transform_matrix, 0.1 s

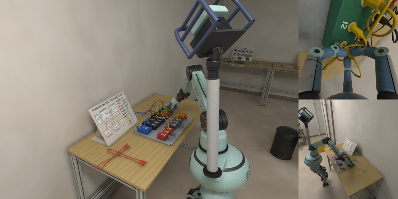R 486 -475 894, 62 -10 -78, 78 -7 62, 10, tips 0 -10 132, 12 8 133, -13 5 134. Base. Camera -208 976 1661, 49 -78 -39, -85 -53 0
matrix: 0.112 0.778 0.618 0.486 0.993 -0.066 -0.098 -0.475 -0.036 0.624 -0.780 0.894; gripper: 0.010; thumb: 0.000 -0.010 0.132; index: 0.012 0.008 0.133; middle: -0.013 0.005 0.134
base: 0.000 0.000 0.000

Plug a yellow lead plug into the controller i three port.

matrix: 0.112 0.779 0.617 0.486 0.993 -0.063 -0.100 -0.475 -0.039 0.624 -0.780 0.893; gripper: 0.006; thumb: 0.000 -0.011 0.133; index: 0.010 0.006 0.132; middle: -0.010 0.005 0.132
